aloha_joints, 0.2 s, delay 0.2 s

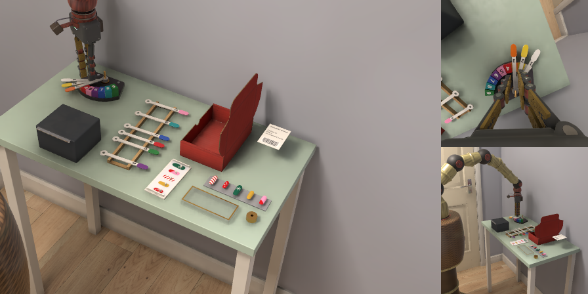R joints -20 49 23 60 0 48 40, 724 257 62, 1 0 -100, 33 94 0, 16. Torso joints 260. Camera -262 -800 1043, 65 39 -66, 57 -82 8
[-0.355, 0.851, 0.401, 1.044, -0.006, 0.832, 0.694, 0.12, 0.260]

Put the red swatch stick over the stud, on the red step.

[-0.292, 0.690, 0.408, 1.154, 0.001, 0.875, 0.233, 0.12, 0.260]
